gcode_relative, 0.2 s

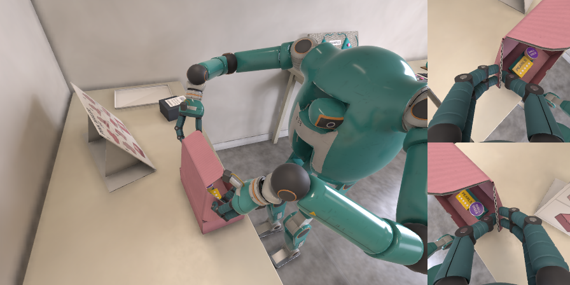R 556 -145 184, 35 47 -81, 76 -64 -5, 0, tips 0 -7 145, 12 7 147, -12 8 146. L 553 142 184, 36 -47 -81, -76 -65 4, 0, tips 0 8 145, 12 -7 146, -12 -7 146. Base. Camera 721 433 699, -32 -68 -66, -92 39 4

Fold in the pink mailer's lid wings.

T1 G91 G1 X-6.9 Y4.4 Z-1.9 A2.8 B0.2 C-8.0 S0.3
T2 G91 G1 X-7.0 Y-4.9 Z-2.0 A-3.2 B0.3 C8.0 S0.0
